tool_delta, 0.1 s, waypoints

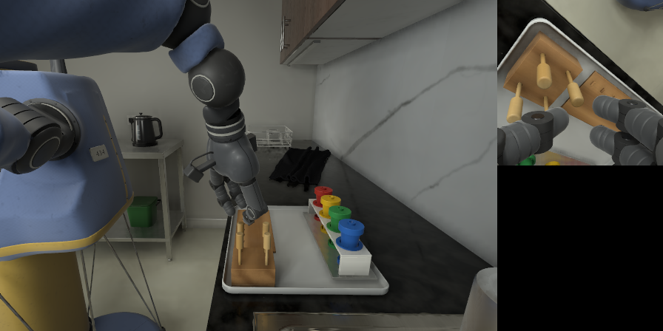R -12 217 469, 12 91 39, -61 -24 76, 20, tips 0 -22 177, 15 21 178, -15 20 178. Base. Camera 1219, 0 26 97, 100 -1 0

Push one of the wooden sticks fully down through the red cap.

R505494526500500500501t500500500i500500500m500500499 B499500500
